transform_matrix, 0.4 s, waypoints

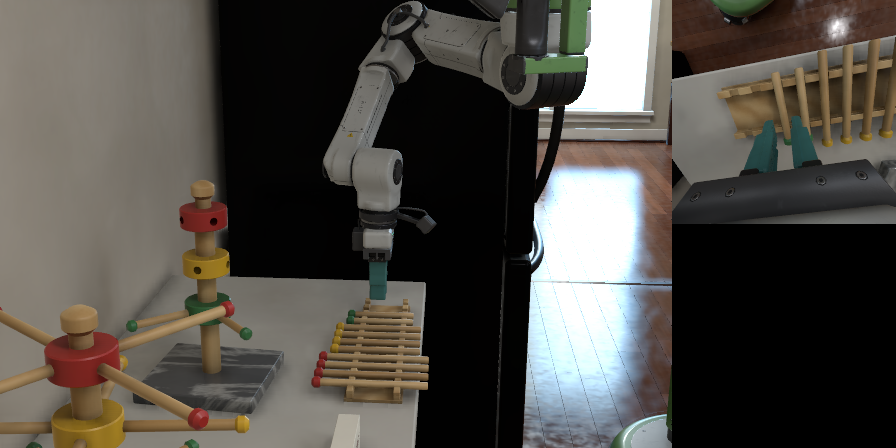R 566 -140 69, 0 0 -100, 33 94 0, 22. Base. Camera 1017 1441 671, -22 -93 -28, -97 23 -1
matrix: -0.943 0.334 0.005 0.566 0.334 0.943 -0.001 -0.140 -0.005 0.001 -1.000 0.069; gripper: 0.022
base: 0.000 0.000 0.000

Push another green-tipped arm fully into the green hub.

matrix: -0.941 0.337 0.001 0.565 0.337 0.941 0.000 -0.141 -0.001 0.000 -1.000 0.034
